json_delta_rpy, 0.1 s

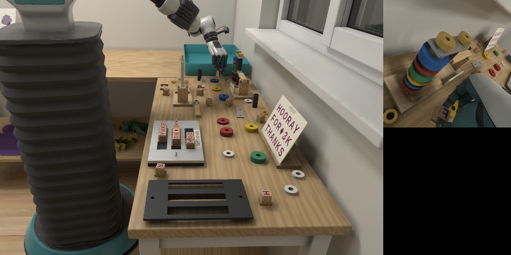R 182 -677 73, 0 -1 -100, -96 -29 0, 8, tips 15 30 124, 16 62 125, 6 44 66, -10 41 58, -21 40 53. Base. Camera -1116 -244 473, 86 -20 -46, -22 -98 2

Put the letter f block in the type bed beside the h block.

{"arm": {"position": {"x": 9.0, "y": 18.6, "z": 2.3}, "rotation": {"roll": -0.2, "pitch": -0.1, "yaw": 6.6}, "grip": 0.00, "ring": {"ring_x": -0.1, "ring_y": 0.8, "ring_z": -1.4}}}
